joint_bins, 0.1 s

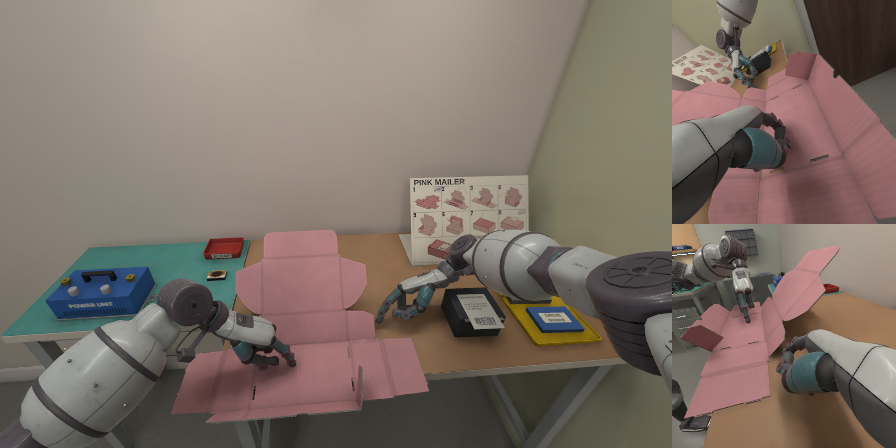R joints 100 18 -124 40 -16 74 113, 764 -91 17, -57 12 -81, 23 97 -2, 0, tips 44 95 117, 41 136 150, 8 50 80. L joints 32 43 -15 109 67 -76 -38, 590 268 17, -2 3 -100, -46 88 3, 0, tips 45 -96 117, 40 -136 150, 8 -50 80. Torso joints 497. Base. Head 9 32. Camera 192 15 686, 83 14 -53, 16 -99 0

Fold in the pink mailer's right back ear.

128 127 128 130 128 127 130 0 128 128 128 128 128 128 128 128 128 128 128 128 128 128 128 128 0 128 128 128 128 128 128 128 128 128 128 128 128 128 128 128
